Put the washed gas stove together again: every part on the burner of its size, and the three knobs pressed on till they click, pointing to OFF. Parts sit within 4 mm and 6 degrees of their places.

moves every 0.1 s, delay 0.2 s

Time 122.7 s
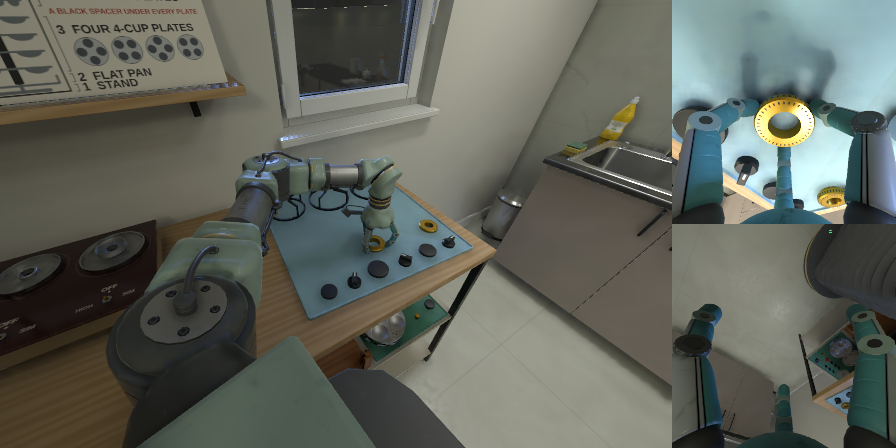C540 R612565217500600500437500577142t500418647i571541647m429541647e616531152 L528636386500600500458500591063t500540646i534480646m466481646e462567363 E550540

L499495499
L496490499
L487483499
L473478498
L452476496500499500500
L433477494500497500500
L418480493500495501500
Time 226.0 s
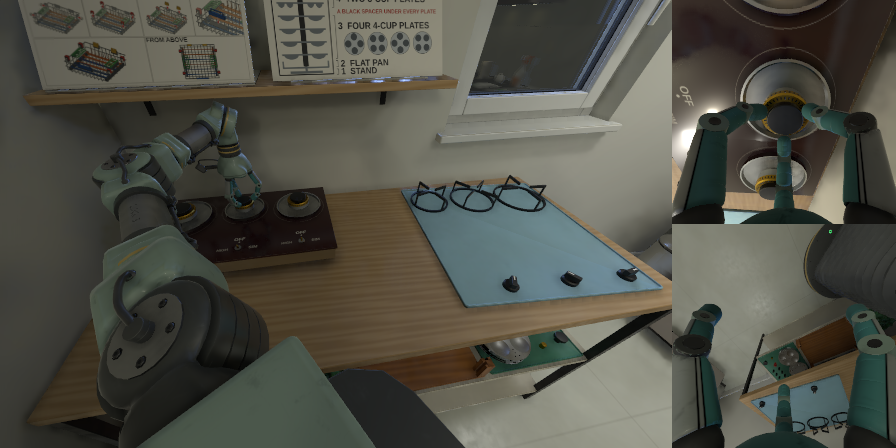C540 R612565218500600500437500577142t500418647i571541647m429541647e617531152 L425612412499600499430500572046t500532646i526485645m474485645e410558344 E550540

L500495497t500499500
L500492494500499500500i502499500m499499500
L501489489500497500500t500502501i503499501m498498501
L502490483500491500500t500510501i509495501m491495501
L504492477500483500500t500518501i516491501m484491501
L504495473500473500500t500525501i521487501m478487501
L504497470500464500500t500527500i524486500m475486500e483512483
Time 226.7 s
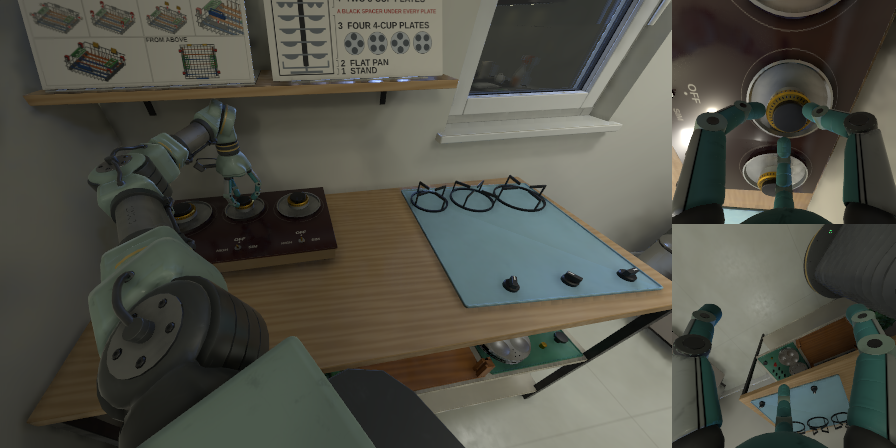C540 R612565218500600500437500577142t500418647i571541647m429541647e617531152 L425610410499600499429500570051t500534646i529483646m471483646e409558342 E550540

L505498468500458499500t500525500i525485500m475485500e483514483
L506499466500454499500t500527498i525486498m475485498e482514480
L507499459500454499500t500526494i525486493m475486493e479511476
L509498448500456500500t500527489i524486487m476486487e474509468
L509496438500462500500t500524484i522487485m478488485e471504463
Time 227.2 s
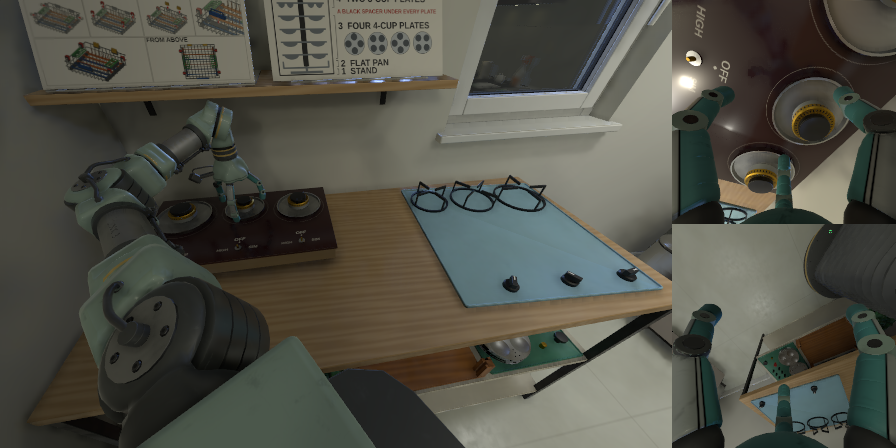C540 R612565218500600500437500577142t500418647i571541647m429541647e617531152 L427609400500600499406500533130t500573647i563463647m437463647e402562336 E550540

L510493434500470500500t500517488m485491489e473503463
L509493442499479500500t500510492e477500467
L507494457t500502497e484498476
L504496474t500500499e492496488
hold
